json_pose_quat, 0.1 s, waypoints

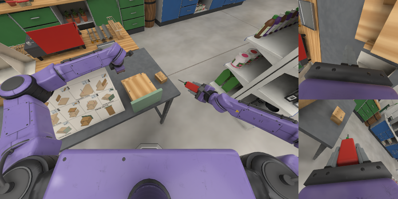R 503 -282 119, 81 31 -49, 58 -39 71, 46. L 608 201 169, 43 25 -87, -75 -43 -50, 0. Base. Head 0 60. Camera 117 0 637, 50 0 -87, 0 -100 0
{"right": {"position": [0.503, -0.282, 0.119], "rotation": [0.147, 0.680, 0.534, 0.481], "gripper": 0.046}, "left": {"position": [0.608, 0.201, 0.169], "rotation": [0.222, -0.835, 0.486, -0.130], "gripper": 0.000}, "base": [0.000, 0.000, 0.000], "head": [-0.001, 1.052]}

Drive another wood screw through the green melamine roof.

{"right": {"position": [0.548, -0.247, 0.164], "rotation": [0.140, 0.690, 0.590, 0.395], "gripper": 0.036}, "left": {"position": [0.608, 0.201, 0.168]}, "base": [0.000, 0.000, 0.001], "head": [-0.001, 1.039]}
